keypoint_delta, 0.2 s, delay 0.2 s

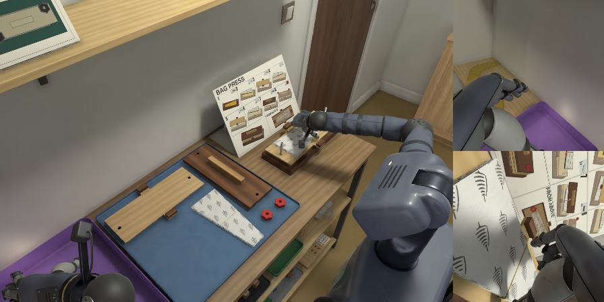R 323 950 1142, 42 80 43, -72 1 69, 67, tips 15 -9 124, 15 102 125, 6 43 73, -10 42 63, -22 40 57. L -335 608 331, -32 65 69, 93 7 36, 96, tips 15 12 123, 21 -106 124, 4 -106 125, -13 -107 122, -28 -104 102. Camera 1029, -1 68 73, 100 1 0

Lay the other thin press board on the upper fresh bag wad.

R496440496503501498497501504t500500500i500500500m500500501r500499502l501499502 L500500500
